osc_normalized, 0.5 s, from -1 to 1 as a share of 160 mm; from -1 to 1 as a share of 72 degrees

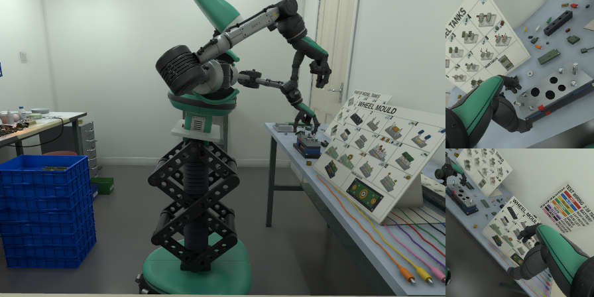R 331 -344 1125, 1 0 -100, 97 26 1, 68, tips 15 5 124, 23 88 125, 6 88 125, -10 40 66, -21 39 59. L 475 121 886, -9 0 -100, -100 -1 9, 74, tips 15 -3 124, 23 -93 125, 6 -91 125, -10 -41 60, -22 -40 55. Base. Camera 60 -1244 1164, 2 97 -26, 100 -2 2

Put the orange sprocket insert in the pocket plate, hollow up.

[0.000, 0.000, 0.000, 0.000, 0.000, 0.000, -0.42, 0.000, 0.000, 0.000, 0.000, 0.000, 0.000, 0.000, 0.000, 0.000, 0.000, 0.000, 0.000, 0.000, 0.000, 0.000, 0.009, -0.023, 0.034, 0.000, -0.067, -0.007, -0.60, 0.000, 0.000, 0.000, 0.001, 0.047, 0.002, 0.000, 0.043, 0.008, 0.001, 0.000, 0.013, -0.002, -0.002, 0.016, 0.000, 0.000, 0.000]
